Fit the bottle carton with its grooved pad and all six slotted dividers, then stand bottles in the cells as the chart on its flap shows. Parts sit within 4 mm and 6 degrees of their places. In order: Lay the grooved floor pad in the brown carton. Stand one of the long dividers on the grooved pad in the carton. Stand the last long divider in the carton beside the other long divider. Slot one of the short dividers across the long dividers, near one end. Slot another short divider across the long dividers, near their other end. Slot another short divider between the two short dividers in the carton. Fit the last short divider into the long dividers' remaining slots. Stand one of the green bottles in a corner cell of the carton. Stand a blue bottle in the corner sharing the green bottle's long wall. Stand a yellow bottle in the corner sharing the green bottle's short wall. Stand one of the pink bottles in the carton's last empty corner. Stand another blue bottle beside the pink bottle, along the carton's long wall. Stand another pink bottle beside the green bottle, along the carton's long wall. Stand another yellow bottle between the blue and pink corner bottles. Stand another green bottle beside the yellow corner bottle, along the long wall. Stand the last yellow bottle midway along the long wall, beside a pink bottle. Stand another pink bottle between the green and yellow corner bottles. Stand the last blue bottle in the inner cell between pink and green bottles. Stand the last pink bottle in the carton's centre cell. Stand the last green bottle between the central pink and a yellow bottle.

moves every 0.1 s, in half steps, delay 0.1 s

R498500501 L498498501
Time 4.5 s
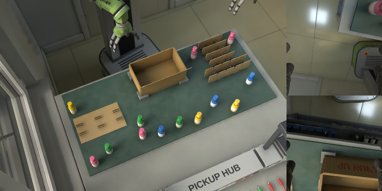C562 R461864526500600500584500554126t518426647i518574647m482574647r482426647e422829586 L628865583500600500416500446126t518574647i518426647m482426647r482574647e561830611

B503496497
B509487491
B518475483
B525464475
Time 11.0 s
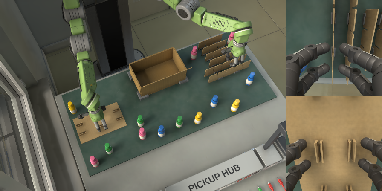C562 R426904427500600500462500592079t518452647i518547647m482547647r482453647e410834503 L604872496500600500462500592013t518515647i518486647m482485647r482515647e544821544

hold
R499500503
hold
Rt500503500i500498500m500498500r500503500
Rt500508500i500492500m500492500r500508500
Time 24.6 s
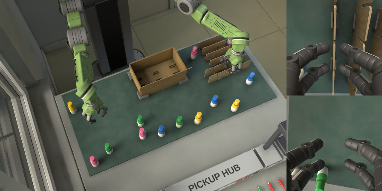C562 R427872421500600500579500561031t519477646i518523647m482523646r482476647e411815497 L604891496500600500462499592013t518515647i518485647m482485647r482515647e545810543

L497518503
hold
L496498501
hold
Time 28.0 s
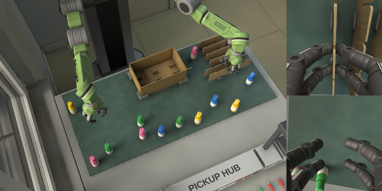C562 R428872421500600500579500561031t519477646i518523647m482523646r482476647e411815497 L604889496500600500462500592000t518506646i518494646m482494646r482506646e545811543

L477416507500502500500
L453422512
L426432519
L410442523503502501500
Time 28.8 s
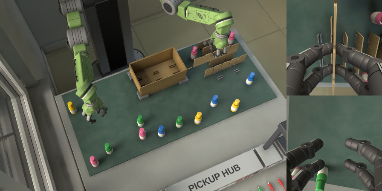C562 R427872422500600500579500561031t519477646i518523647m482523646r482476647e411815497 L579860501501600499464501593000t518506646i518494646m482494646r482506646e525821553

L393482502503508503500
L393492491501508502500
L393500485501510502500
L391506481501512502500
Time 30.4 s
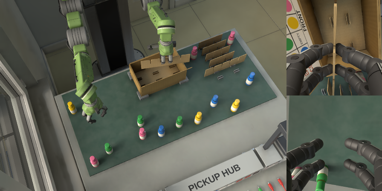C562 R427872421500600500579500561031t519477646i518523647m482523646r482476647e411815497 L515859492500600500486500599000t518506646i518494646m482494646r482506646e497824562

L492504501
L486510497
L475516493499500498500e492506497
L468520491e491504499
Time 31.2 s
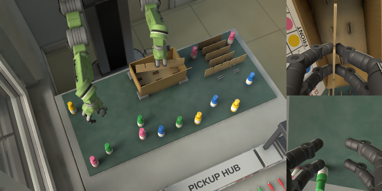C562 R427872421500600500579500561031t519477646i518523647m482523646r482476647e411815497 L508864489501600500486500599000t518506646i518494646m482494646r482506646e495826562

L501548502500490500500i500532478
L501548502500478500500
L501548502498472501500
L500550504497470499500
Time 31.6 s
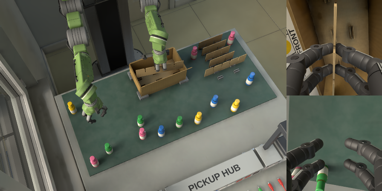C562 R427872421500600500579500561031t519477646i518523647m482523646r482476647e411815497 L507874489501600501478500598000t518506646i518494646m482494646r482506646e495830563

L499546503499478498500
L499544503500486500500
L501536502
L501526502
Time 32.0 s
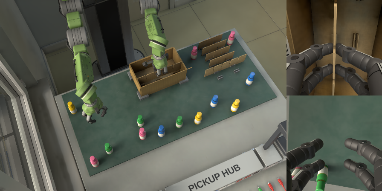C562 R427872421500600500579500561031t519477646i518523647m482523646r482476647e411815497 L507885489501600501462500593000t518506646i518494646m482494646r482506646e495834564

L501514502
hold
hold
hold
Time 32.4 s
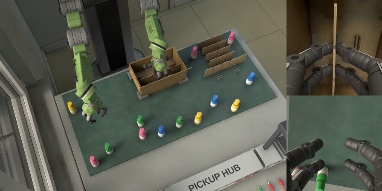C562 R427872421500600500579500561031t519477646i518523647m482523646r482476647e411815497 L507889489501600500462500592000t518506646i518494646m482494646r482506646e495836565

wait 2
L503500501
hold
L503500503
hold
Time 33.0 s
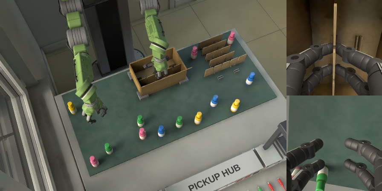C562 R427872421500600500579500561031t519477646i518523647m482523646r482476647e411815497 L508889489501600500462500592000t518506646i518494646m482494646r482506646e495836565

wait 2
L501500502
L499500503497500499500
L500502504
L500502504497500499500
L499504503
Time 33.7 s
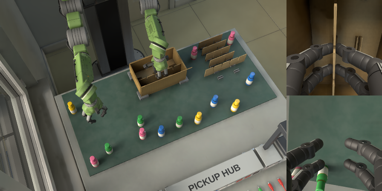C562 R427872421500600500579500561031t519477646i518523647m482523646r482476647e411815497 L508889489501600499462501592000t518506646i518494646m482494646r482506646e495836566

L499506503
L501508502
L501510502
L501510502
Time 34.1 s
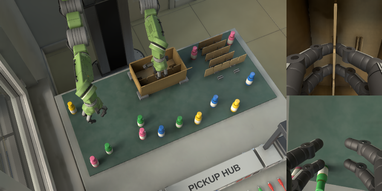C562 R427872421500600500579500561031t519477646i518523647m482523646r482476647e411815497 L508891490502600499462502592000t518506646i518494646m482494646r482506646e494837566

L499508503
L499506503
L501506502
hold
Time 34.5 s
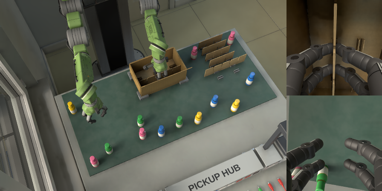C562 R427872421500600500579500561031t519477646i518523647m482523646r482476647e411815497 L507893489502600499462502592000t518506645i518494646m482494646r482506646e494837567

hold
hold
Lt500483490i500527483m500526484r500475485
L500500504t500493497i500511495m500511495r500490495
Lt500501500i500500501m500499500r500500501
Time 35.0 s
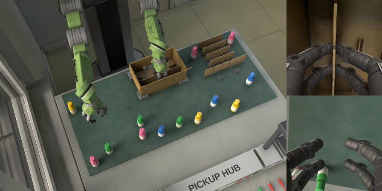C562 R427872421500600500579500561031t519477646i518523647m482523646r482476647e411815497 L508893489502600498462502592000t518506646i518494646m482494646r482506646e494837566

L499498503497500499500t500501500i500499500r500501500
L500500504495500498500t500501500i500499500m500499500r500501500
L500500504490500496500t500502499i500498499m500499499r500502499
L498498505487500494500t500505500i500495500m500495500r500505500
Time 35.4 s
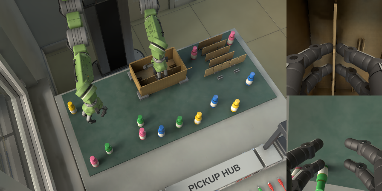C562 R427872421500600500579500561031t519477646i518523647m482523646r482476647e411815497 L507893490502600497461504592001t518508646i518491647m482491646r482509646e494837568

L499498507487500494500t500506500i500494500m500494500r500506500
Lt500504501
Li500498500r500502500
hold
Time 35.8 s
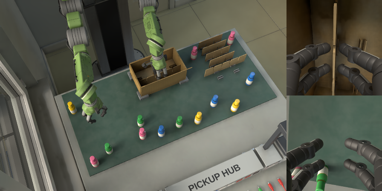C562 R427872422500600500579500561031t519477646i518523647m482523646r482476647e411815497 L507893490506599489462513592012t518514646i518486646m482486646r482514646e493839573

hold
L501482502
L499462503
L499442503
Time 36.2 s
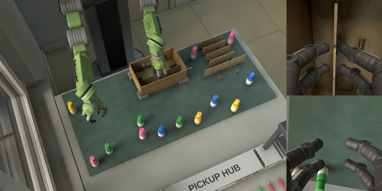C562 R427872421500600500579500561031t519477646i518523647m482523646r482476647e411815497 L507891490506599489462513592013t518515647i518486646m482485646r482514646e493839573

L501428502
L503434501
L508450503
L533464508503500501500
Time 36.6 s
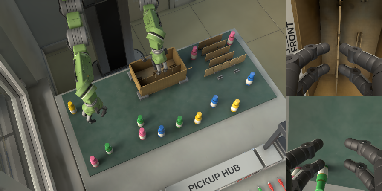C562 R427872422500600500579500561031t519477646i518523647m482523646r482476647e411815497 L507878490506599488462513592013t518515647i518486646m482485646r482514646e493836571

L563472511
L583478514505500502500
L595484518
L601492522504500500500
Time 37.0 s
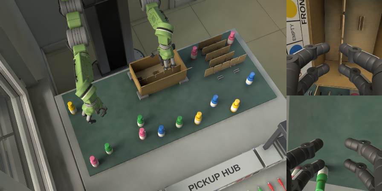C562 R427872421500600500579500561031t519477646i518523647m482523646r482476647e411815497 L519871492505599490462511592013t518515647i518486646m482485646r482514646e496833569

L600502524504500500500
L597512526
L596520528503500501500
L596524528
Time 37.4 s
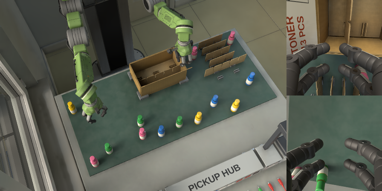C562 R427872421500600500579500561031t519477646i518523647m482523646r482476647e411815497 L541871497503600493462508592013t518514647i518486646m482485646r482514646e502831566

L595526527504498499500
L595526522
L595522518502500499500
L598518514503500501500
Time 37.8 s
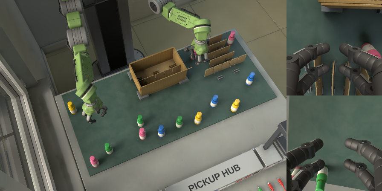C562 R427872421500600500579500561031t519477646i518523647m482523646r482476647e411815497 L562877503502600495461505592013t518514647i518486646m482485646r482514646e511831563

L599516510504500500500
L599514505
L594512503502500499500
L581510504502500499500
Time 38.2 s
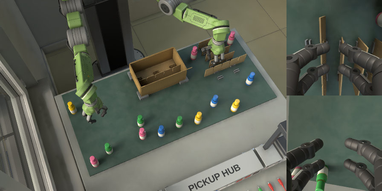C562 R427872421500600500579500561031t519477646i518523647m482523646r482476647e411815497 L584882506500600498461502592013t518514647i518486646m482485646r482514646e525826557

L564508502502500499500
L541506501
L524504501
L507502501
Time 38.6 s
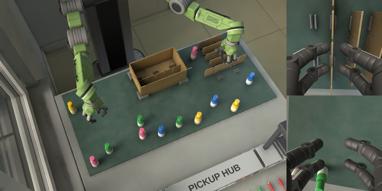C562 R428872421500600500579500561031t519477646i518523647m482523646r482476647e411815497 L599884506499600500461500592013t518514647i518486646m482485646r482514646e537819552

hold
L498498501
L498498501
hold
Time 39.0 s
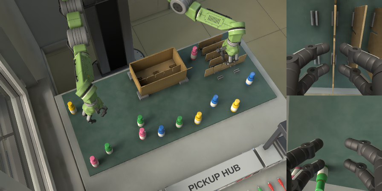C562 R427872422500600500579500561031t519477646i518523647m482523646r482476647e411815497 L600885506500600499461501592013t518514647i518486646m482485646r482514646e538819552

hold
hold
L496498501
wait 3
L498510501502500499500
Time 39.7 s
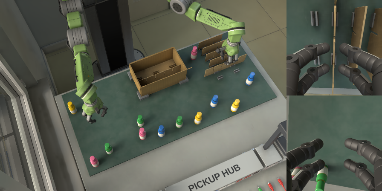C562 R427872422500600500579500561031t519477646i518523647m482523646r482476647e411815497 L600885506500600499461501592013t518514647i518486646m482485646r482514646e537819552

L498522501
L496532501
L498536501
L498530501
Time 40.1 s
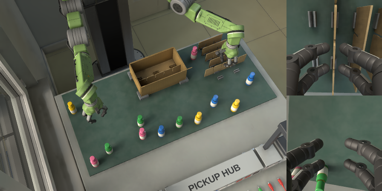C562 R427872421500600500579500561031t519477646i518523647m482523646r482476647e411815497 L600891506500600500461500592013t518514647i518486646m482485646r482514646e538820552

L498518501
hold
hold
hold
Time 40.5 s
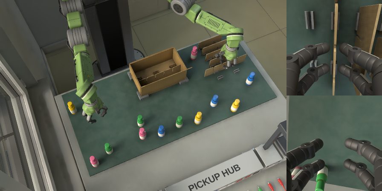C562 R427872421500600500579500561031t519477646i518523647m482523646r482476647e411815497 L600894506500600500461500592013t518514647i518486646m482485646r482514646e538820551

hold
Lt500497500i500502500m500502500r500498500
L498500501t500495500i500505500m500504500r500496500
Lt500495500
Lt500495500i500505500m500504500r500496500
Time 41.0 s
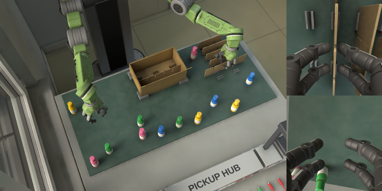C562 R427872421500600500579500561031t519477646i518523647m482523646r482476647e411815497 L600895506500600500461500592007t518511647i518488647m482487646r482512646e538820551

L497498503t500495500i500505500m500504500r500496500
Lt500495500i500505500m500504500r500496500
Lt500501500i500500499m500504500r500496500
Lt500498499i500502499m500501500r500499500
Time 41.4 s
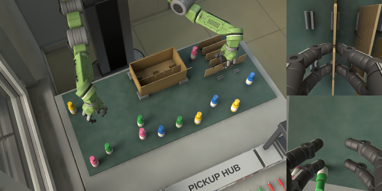C562 R427872422500600500579500561031t519477646i518523647m482523646r482476647e411815497 L600894506500600500461500592000t518508647i518491647m482491647r482508647e538820551

Lt500489495i500515493m500513494r500487494
L498498501t500480489i500528485m500525485r500475485
Lt500475484i500535477m500533478r500468478
Lt500476485i500534478m500532479r500469479
Lm500531480r500470480
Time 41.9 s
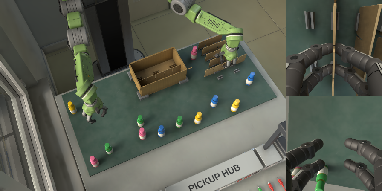C562 R427872421500600500579500561031t519477646i518523647m482523646r482476647e411815497 L600895506500600500461500592000t518505646i518493646m482493646r482506645e538820551

Lt500477486
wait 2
L498488501
L498472501
L497450503
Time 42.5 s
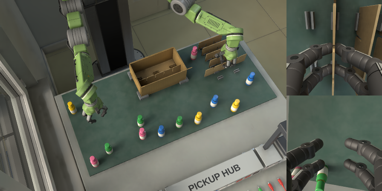C562 R427872421500600500579500561031t519477646i518523647m482523646r482476647e411815497 L600894506500600500461500592000t518505646i518493646m482493645r482506645e538820551

L497430503
L488422503
L475422502
L449428501
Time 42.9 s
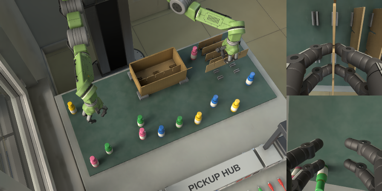C562 R427872421500600500579500561031t519477646i518523647m482523646r482476647e411815497 L599880506501600500461500592000t518505646i518493646m482493645r482506645e536819552

L425434502
L408442502
L399450502501502502500
Re501500497 L396460503501504504500e443494519
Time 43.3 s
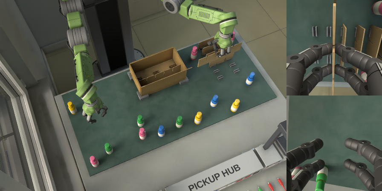C562 R427872421500600500579500561031t519477646i518523647m482523646r482476647e411815497 L585866506501600500461501592000t518505646i518493646m482493645r482506645e527821555

L396470503501506504500
L394482504503508501500
R499500503 L392490505503510501500
L390496505501512502500
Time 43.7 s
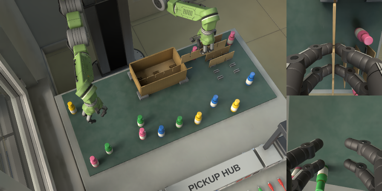C562 R427872422500600500579500561031t519477646i518523647m482523646r482476647e411815497 L563859506501600500465501594000t518505646i518493646m482493645r482506645e513821561

L390502505501514502500
L391504503501514502500
L391502503501514504500
L392502500501514502500
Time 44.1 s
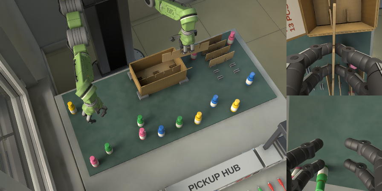C562 R427872422500600500579500561031t519477646i518523647m482523646r482476647e411815497 L539859506501600500475501597000t518505646i518493646m482493645r482506645e501823569

L395504497501512502500
L408502496501510502500
L425500496501508502500
L447500498
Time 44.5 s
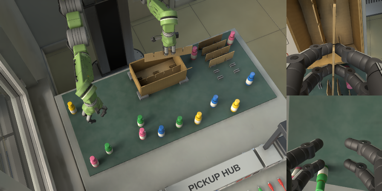C562 R427872422500600500579500561031t519477646i518523647m482523646r482476647e411815497 L517859505501600500483500599000t518505646i518493646m482493645r482505645e495824574

L470500499499502503500
L486500502499502503500r500471481
hold
hold
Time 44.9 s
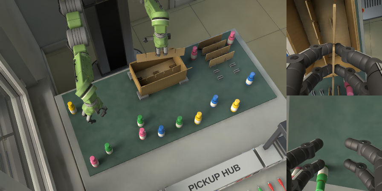C562 R427872421500600500579500561031t519477646i518523647m482523646r482476647e411815497 L509859504500600500486500599000t518505646i518493646m482493645r482506645e494825574

hold
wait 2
L501500504
hold
hold
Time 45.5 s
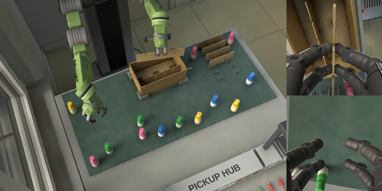C562 R427872421500600500579500561031t519477646i518523647m482523646r482476647e411815497 L509859504500600500486500599000t518505646i518493646m482493645r482506645e494825574

L501498502
hold
L498500501
L486504497
L471510492499502498500e496502495
L468510491e495500498
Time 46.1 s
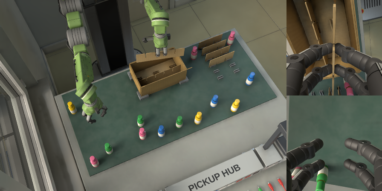C562 R427872421500600500579500561031t519477646i518523647m482523646r482476647e411815497 L508860504500600500486500599000t518505646i518493646m482493645r482506645e494825574

L472512494e495502498
L481526497497500499500e497508503
L494540500e499512509
L501546502500490500500
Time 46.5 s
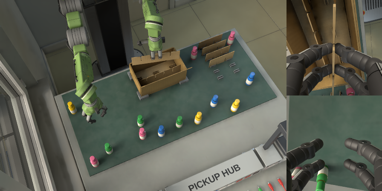C562 R427872421500600500579500561031t519477646i518523647m482523646r482476647e411815497 L502864501501600500487501599000t518505646i518493646m482493645r482506645e493826574

L501548502500478500500
L501550502498470501500
L501550502498470501500
L501546502498478501500
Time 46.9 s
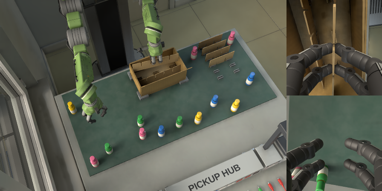C562 R427872421500600500579500561031t519477646i518523647m482523646r482476647e411815497 L502875501501600500473500596000t518505646i518493646m482493645r482506645e493831576

L499542503500488500500i500534477m500532479r500471482
L499536503500494500500
L499528503
L501514502
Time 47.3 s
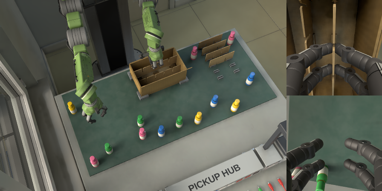C562 R427872421500600500579500561031t519477646i518523647m482523646r482476647e411815497 L502884501501600500462500592000t518505646i518493646m482493645r482506645e492835577

hold
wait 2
L499500503
hold
L501502502
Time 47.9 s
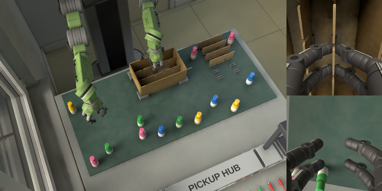C562 R427872421500600500579500561031t519477646i518523647m482523646r482476647e411815497 L502886501501600500462500592000t518505646i518493646m482493645r482506645e492836577

L500504500503500501500
L500506500
L501506502
L499508503
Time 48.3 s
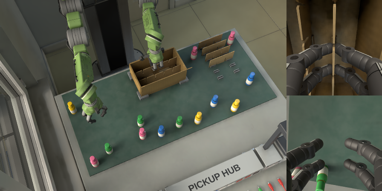C562 R427872422500600500579500561031t519477646i518523647m482523646r482476647e411815497 L502887501501600501462499592000t518505646i518493646m482493645r482506645e493836576

L499508503
L499510503
L501510502
L501508502
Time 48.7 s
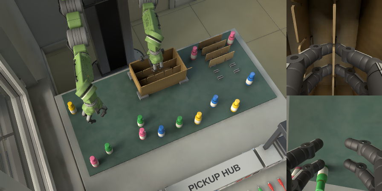C562 R427872421500600500579500561031t519477646i518523647m482523646r482476647e411815497 L502890501501600501462499592000t518505646i518493646m482493645r482506645e493836576

L501504502
L501502502
hold
hold
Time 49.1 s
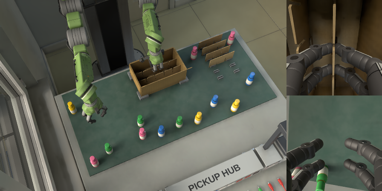C562 R427872421500600500579500561031t519477646i518523647m482523646r482476647e411815497 L502891501501600501462499592000t518505646i518493646m482493645r482506645e493837577

hold
hold
Lt500480489i500530482m500528483r500475486
L499498503t500492496i500514494m500513494r500489495
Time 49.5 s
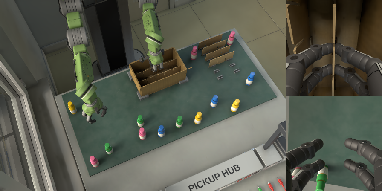C562 R427872421500600500579500561031t519477646i518523647m482523646r482476647e411815497 L502891501501600501462499592000t518505646i518493646m482493645r482506645e493837577

L499496503t500501500i500500501m500500501r500500501
Lt500501500i500499500m500499500r500501500
L500498500505500502500t500501499i500499499m500498499r500501499
L502498499510500504500t500501499i500498499m500498499r500501499
